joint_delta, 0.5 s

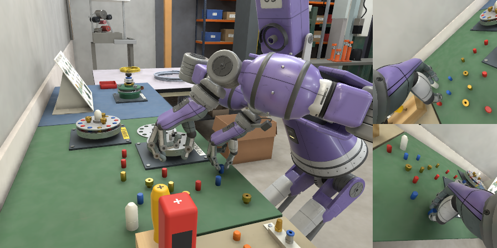R joints 134 -7 -99 116 -108 106 -39, 365 105 27, 0 0 -100, 94 -33 0, 9, tips 15 34 124, 24 57 126, 6 58 125, -10 40 63. L joints 144 64 -95 109 82 -70 36, 554 243 153, 0 0 -100, -98 19 0, 34, tips 15 -22 124, 24 -71 125, 6 -71 125, -10 -40 66. Torso joints 329. Base. Camera 702 799 436, -28 -90 -34, -96 29 2

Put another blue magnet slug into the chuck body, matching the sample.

R531535517516543508514491t501506499i499497499m500497499r500501496 L499499499500498501502501t500499500i500500500m500501500r500500500 T501 B500500500
